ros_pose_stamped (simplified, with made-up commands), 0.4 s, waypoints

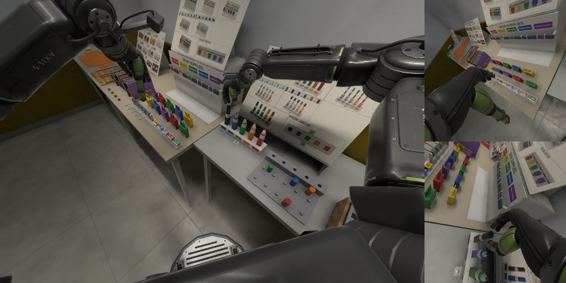R 610 -209 160, 1 -2 -100, 98 18 0, 29, tips 15 25 124, 23 69 125, 6 69 125, -10 41 64, -21 39 58. L 556 99 300, 0 0 -100, -100 0 0, 96, tips 15 12 123, 21 -106 124, 4 -106 125, -13 -107 122, -28 -104 102. Base. Camera 101 -17 524, 64 -14 -76, -21 -98 0
right_pose: {position: {x: 0.6102, y: -0.2086, z: 0.1601}, orientation: {x: 0.640, y: 0.769, z: -0.006, w: 0.010}}
right_gripper: {position: 0.0294}
right_thumb: {thumb_x: 0.0151, thumb_y: 0.0246, thumb_z: 0.1239}
right_index: {index_x: 0.0235, index_y: 0.0692, index_z: 0.1253}
right_middle: {middle_x: 0.0064, middle_y: 0.0689, middle_z: 0.1247}
right_ring: {ring_x: -0.0098, ring_y: 0.0411, ring_z: 0.0635}
right_little: {little_x: -0.0212, little_y: 0.0386, little_z: 0.0576}
left_pose: {position: {x: 0.5555, y: 0.0991, z: 0.3001}, orientation: {x: 0.707, y: -0.707, z: -0.001, w: 0.000}}
left_gripper: {position: 0.0960}
left_thumb: {thumb_x: 0.0151, thumb_y: 0.0120, thumb_z: 0.1231}
left_index: {index_x: 0.0211, index_y: -0.1056, index_z: 0.1242}
left_middle: {middle_x: 0.0040, middle_y: -0.1062, middle_z: 0.1253}
left_ring: {ring_x: -0.0126, ring_y: -0.1069, ring_z: 0.1215}
left_little: {little_x: -0.0281, little_y: -0.1044, little_z: 0.1022}
base: {forward: 0.0000, left: 0.0000, turn_left: 0.000}

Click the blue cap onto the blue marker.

right_pose: {position: {x: 0.5176, y: -0.2505, z: 0.1787}, orientation: {x: 0.579, y: 0.816, z: -0.003, w: 0.006}}
right_thumb: {thumb_x: 0.0153, thumb_y: 0.0247, thumb_z: 0.1239}
right_index: {index_x: 0.0234, index_y: 0.0691, index_z: 0.1253}
right_middle: {middle_x: 0.0065, middle_y: 0.0688, middle_z: 0.1246}
right_ring: {ring_x: -0.0098, ring_y: 0.0399, ring_z: 0.0656}
right_little: {little_x: -0.0212, little_y: 0.0386, little_z: 0.0596}
left_pose: {position: {x: 0.5544, y: 0.0985, z: 0.3006}, orientation: {x: 0.707, y: -0.707, z: -0.001, w: 0.000}}
